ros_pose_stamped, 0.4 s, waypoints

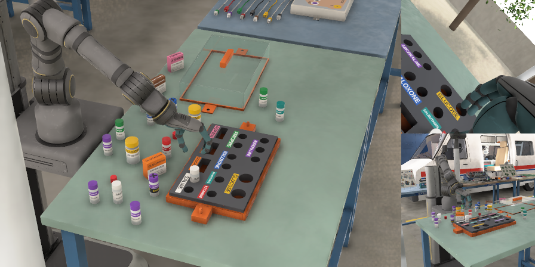R 522 -115 131, 13 6 -99, 98 17 13, 35, tips 13 15 105, 18 63 106, 4 63 105. Camera 1003 -1361 1120, -29 77 -58, 94 34 -1
pose: {position: {x: 0.5223, y: -0.1148, z: 0.1308}, orientation: {x: 0.643, y: 0.763, z: 0.063, w: 0.029}}
gripper: {position: 0.0350}
thumb: {thumb_x: 0.0127, thumb_y: 0.0154, thumb_z: 0.1048}
index: {index_x: 0.0182, index_y: 0.0630, index_z: 0.1057}
middle: {middle_x: 0.0037, middle_y: 0.0629, middle_z: 0.1054}

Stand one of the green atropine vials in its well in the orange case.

pose: {position: {x: 0.5224, y: -0.1143, z: 0.1041}, orientation: {x: 0.643, y: 0.763, z: 0.062, w: 0.029}}
gripper: {position: 0.0351}
thumb: {thumb_x: 0.0125, thumb_y: 0.0155, thumb_z: 0.1048}
index: {index_x: 0.0182, index_y: 0.0631, index_z: 0.1057}
middle: {middle_x: 0.0038, middle_y: 0.0630, middle_z: 0.1053}
